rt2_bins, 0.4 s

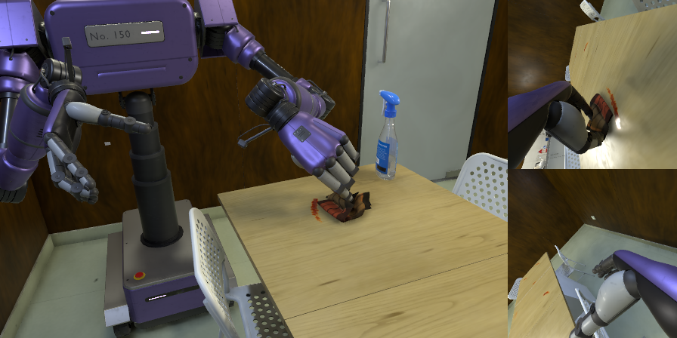R 757 -70 978, 55 74 -39, 64 -68 -37, 168, tips 26 -19 216, 37 182 218, 7 183 219, -22 184 213, -49 181 180. L 808 494 789, 2 60 -80, -100 0 -2, 21, tips 26 -48 217, 27 -114 220, 11 -76 130, -18 -70 116, -37 -68 105. Camera 1632 -2 1272, -88 26 -40, 31 95 -6

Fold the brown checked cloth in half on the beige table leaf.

0 128 128 128 128 128 128 0 128 128 128 128 128 128 128 128 128 128 128 128 128 128 128 128 128 128 128 128 128 230 128 123 128 128 133 128 128 128 128 128 128 128 128 128 128
